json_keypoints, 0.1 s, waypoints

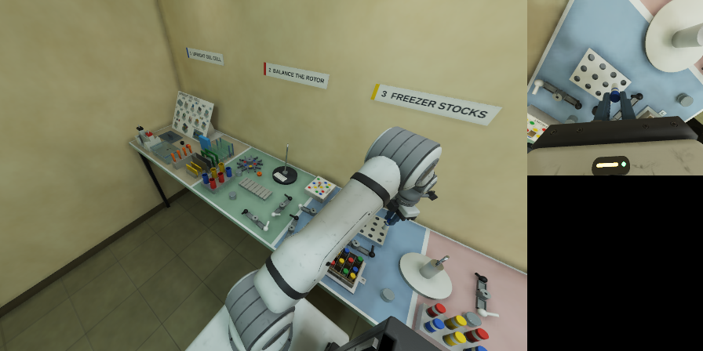R -111 -600 919, 0 -1 -100, -72 69 -1, 17. Base. Camera -23 86 1581, 48 -57 -67, -76 -64 0
{"arm": {"points": [-110.9, -599.8, 1039.2, -97.2, -613.1, 919.3, -124.0, -587.7, 919.1]}, "base": [0.0, 0.0, 0.000]}

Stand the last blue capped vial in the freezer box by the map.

{"arm": {"points": [-80.3, -536.6, 1056.5, -68.1, -547.6, 936.6, -90.8, -526.0, 936.4]}}
